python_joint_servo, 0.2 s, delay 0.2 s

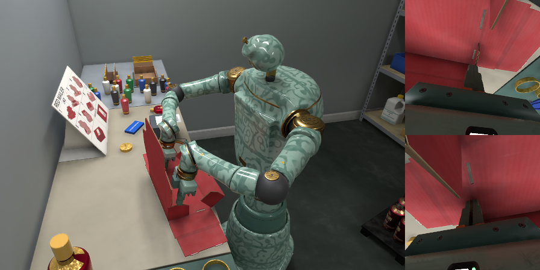R joints 79 32 -85 104 98 -103 103, 481 -120 17, 16 1 -99, -1 100 0, 4. L joints 95 39 -94 107 103 -95 97, 505 157 83, 23 -1 -97, 3 100 -1, 0. Torso joints 336. Base. Camera 731 879 875, -33 -76 -56, -92 39 1
right.servo_j([1.376, 0.564, -1.492, 1.811, 1.703, -1.798, 1.804])
right.gripper.move(0.004)
left.servo_j([1.659, 0.680, -1.648, 1.866, 1.805, -1.663, 1.687])
left.gripper.move(0.000)
torso.move(0.336)
base.move(0.000, 0.000, 0.000)

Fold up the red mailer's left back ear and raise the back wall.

right.servo_j([1.360, 0.565, -1.495, 1.810, 1.681, -1.783, 1.803])
right.gripper.move(0.000)
left.servo_j([1.668, 0.690, -1.637, 1.875, 1.854, -1.682, 1.585])
torso.move(0.335)
